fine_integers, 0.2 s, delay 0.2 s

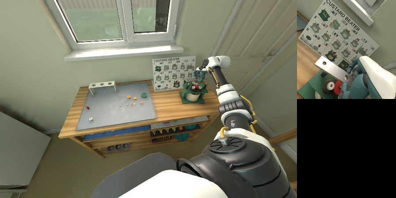R 479 -657 1057, 0 0 -100, 98 -22 0, 15, tips 17 26 107, 18 66 108, 7 45 63, -10 43 56, -22 41 51. Base. Head -25 48. Camera 63 -41 1542, 61 -28 -75, -42 -91 0
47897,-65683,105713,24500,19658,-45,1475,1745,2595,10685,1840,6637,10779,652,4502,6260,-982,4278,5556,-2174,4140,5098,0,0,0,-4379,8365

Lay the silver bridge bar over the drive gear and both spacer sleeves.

46890,-67697,103809,26402,17073,-89,0,1806,3463,10301,1953,5670,10382,656,4423,6329,-1004,4221,5603,-2136,4139,5103,7,3,-3,-4375,8362
